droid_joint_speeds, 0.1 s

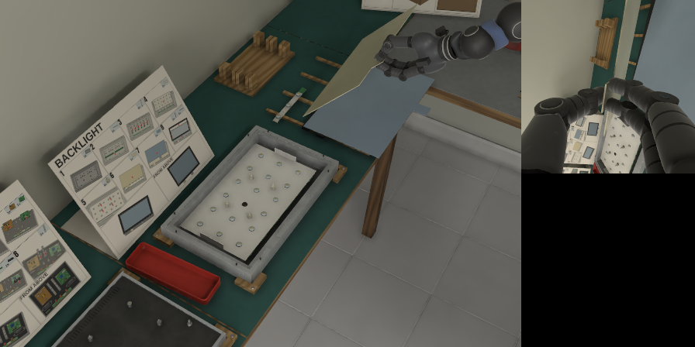R joints 50 76 -53 109 -35 -33 -89, 880 -567 278, 83 -5 -56, -56 -14 -82, 0, tips 0 -11 176, 15 9 177, -15 6 175. Torso joints 749. Base. Camera 424 747 1304, 37 -57 -74, -84 -54 0

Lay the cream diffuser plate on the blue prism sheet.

[-0.07, 0.01, -0.03, -0.03, 0.12, 0.03, -0.07, 1.00, 0.000, 0.010, -0.011, 0.000, 0.000, 0.000, 0.000, 0.011, 0.010, 0.001, 0.000, 0.000, 0.00]
